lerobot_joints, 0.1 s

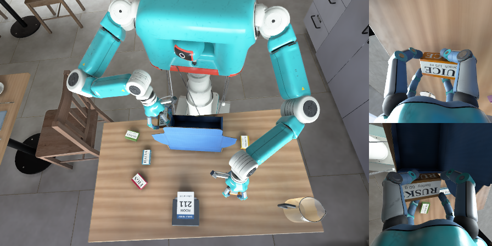R joints 57 40 -51 129 64 -94 123, 370 -86 161, 19 27 -94, 82 -57 0, 58, tips 0 -38 123, 34 0 122, 0 33 122, -39 0 122. L joints 53 37 -46 81 50 -84 88, 575 237 50, 26 1 -97, -68 -70 -19, 49, tips 0 34 122, 29 0 122, 0 -29 122, -35 0 122. Torso joints 393. Base. Camera 696 135 918, -40 -16 -90, -19 98 -9
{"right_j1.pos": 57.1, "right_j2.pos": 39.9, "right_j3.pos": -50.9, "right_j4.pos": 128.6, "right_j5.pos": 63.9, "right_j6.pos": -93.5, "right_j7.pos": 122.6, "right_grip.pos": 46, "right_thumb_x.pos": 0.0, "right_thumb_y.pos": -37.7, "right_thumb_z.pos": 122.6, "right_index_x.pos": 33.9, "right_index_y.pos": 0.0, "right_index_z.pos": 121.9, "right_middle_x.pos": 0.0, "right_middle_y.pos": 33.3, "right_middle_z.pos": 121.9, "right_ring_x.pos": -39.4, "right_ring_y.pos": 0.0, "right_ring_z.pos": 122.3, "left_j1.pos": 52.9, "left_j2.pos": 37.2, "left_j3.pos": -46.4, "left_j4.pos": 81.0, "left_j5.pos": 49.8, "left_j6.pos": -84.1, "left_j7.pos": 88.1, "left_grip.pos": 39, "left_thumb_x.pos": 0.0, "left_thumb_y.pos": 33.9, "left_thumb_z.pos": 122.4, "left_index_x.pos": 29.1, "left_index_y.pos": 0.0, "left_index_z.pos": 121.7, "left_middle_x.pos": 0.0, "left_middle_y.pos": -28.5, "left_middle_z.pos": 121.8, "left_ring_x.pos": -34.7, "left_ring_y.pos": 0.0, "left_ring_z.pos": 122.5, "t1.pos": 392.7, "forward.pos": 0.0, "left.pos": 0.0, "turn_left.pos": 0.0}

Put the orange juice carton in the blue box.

{"right_j1.pos": 60.7, "right_j2.pos": 28.8, "right_j3.pos": -60.8, "right_j4.pos": 121.4, "right_j5.pos": 54.3, "right_j6.pos": -98.8, "right_j7.pos": 129.9, "right_grip.pos": 34, "right_thumb_x.pos": -1.0, "right_thumb_y.pos": -22.7, "right_thumb_z.pos": 118.6, "right_index_x.pos": 24.7, "right_index_y.pos": -7.0, "right_index_z.pos": 120.2, "right_middle_x.pos": -7.0, "right_middle_y.pos": 25.3, "right_middle_z.pos": 119.9, "right_ring_x.pos": -17.4, "right_ring_y.pos": -7.0, "right_ring_z.pos": 116.3, "left_j1.pos": 52.9, "left_j2.pos": 37.3, "left_j3.pos": -46.4, "left_j4.pos": 81.0, "left_j5.pos": 49.8, "left_j6.pos": -84.1, "left_j7.pos": 88.0, "left_grip.pos": 27, "left_thumb_x.pos": 0.0, "left_thumb_y.pos": 18.0, "left_thumb_z.pos": 117.5, "left_index_x.pos": 16.0, "left_index_y.pos": 4.0, "left_index_z.pos": 117.7, "left_middle_x.pos": -3.0, "left_middle_y.pos": -17.3, "left_middle_z.pos": 117.6, "left_ring_x.pos": -10.7, "left_ring_y.pos": 4.0, "left_ring_z.pos": 113.4, "t1.pos": 392.7, "forward.pos": -0.2, "left.pos": 0.0, "turn_left.pos": 0.0}
